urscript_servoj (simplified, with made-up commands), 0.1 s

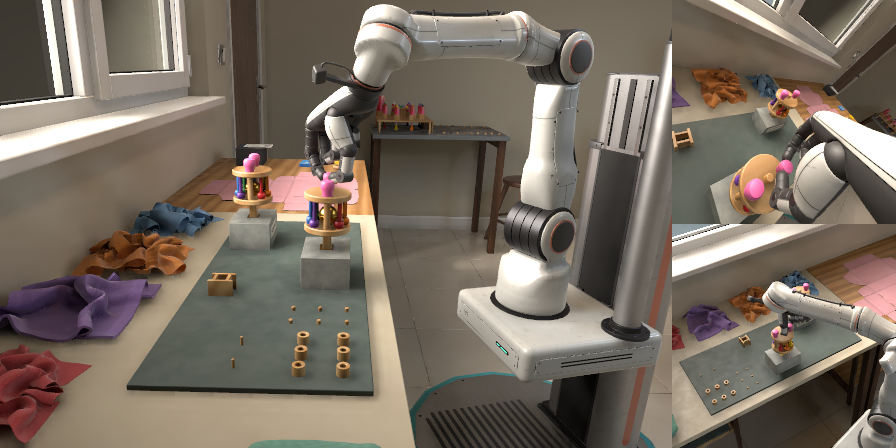R joints -16 -4 97 -69 104 57, 531 -4 189, 0 1 -100, 31 -95 -1, 9, tips 24 45 154, 25 85 157, 9 64 89, -15 61 79, -31 60 72. Torso joints 244. Base. Camera 745 937 410, -23 -93 -30, -97 23 1
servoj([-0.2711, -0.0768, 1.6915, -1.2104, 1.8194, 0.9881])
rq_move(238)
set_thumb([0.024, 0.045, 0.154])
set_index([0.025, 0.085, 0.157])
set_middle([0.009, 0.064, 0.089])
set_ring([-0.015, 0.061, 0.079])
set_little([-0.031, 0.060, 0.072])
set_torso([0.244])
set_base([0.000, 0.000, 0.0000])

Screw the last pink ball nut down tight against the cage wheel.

servoj([-0.2725, -0.0750, 1.6920, -1.2147, 1.8198, 0.9791])
rq_move(240)
set_ring([-0.015, 0.062, 0.079])
set_little([-0.031, 0.059, 0.072])
set_base([0.000, 0.000, 0.0001])
